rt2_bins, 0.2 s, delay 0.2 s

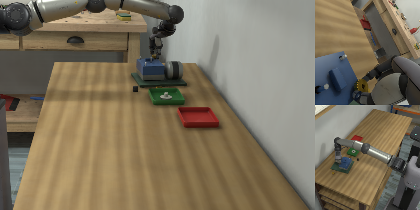R 201 -657 92, 1 0 -100, 84 54 1, 10, tips 14 24 104, 13 56 105, 5 38 53, -9 36 47. Base. Camera -1640 -605 549, 94 -4 -34, -2 -100 4

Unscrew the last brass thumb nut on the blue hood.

0 128 128 129 130 129 55 206 127 125 128 128 130 128 128 128 128 128 128 128 128 128 128
